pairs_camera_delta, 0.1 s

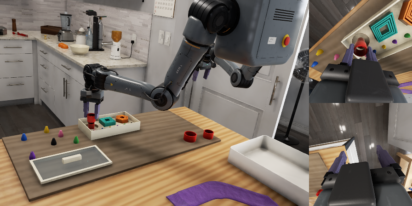R 300 -166 1806, -19 84 50, 79 -17 59, 94. L -295 57 1280, -11 93 34, 98 15 -9, 40. Base. Camera 608, 11 -93 -34

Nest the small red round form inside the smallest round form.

L: position x=+0 y=+4 z=+2 grip=-5 | base forward=+0 left=+0 turn_left=+0.0
